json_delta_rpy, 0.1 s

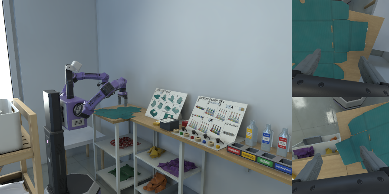R 461 -212 146, 0 0 -100, 0 100 0, 94. L 484 167 164, 0 0 -100, 0 100 0, 94. Base. Camera -614 -1943 602, 60 77 -19, 79 -62 0

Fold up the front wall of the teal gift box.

{"right": {"position": {"x": -2.8, "y": 5.8, "z": -1.1}, "rotation": {"roll": -0.5, "pitch": -0.5, "yaw": 3.5}}, "left": {"position": {"x": 2.3, "y": -2.1, "z": -2.1}, "rotation": {"roll": -0.5, "pitch": -0.6, "yaw": -3.0}}}
